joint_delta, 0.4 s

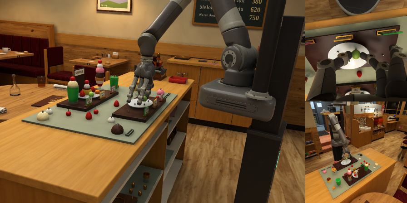R joints 26 26 35 125 -36 42 -77, 488 36 90, 0 0 -100, -6 100 0, 20, tips 0 -23 175, 30 102 174, 0 20 177, -30 99 175. Torso joints 785. Base. Camera -181 1108 444, 48 -83 -29, -85 -52 7

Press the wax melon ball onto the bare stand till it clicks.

R486512485509487473526486t500522491i500500500m500468485r500500500 B500500500
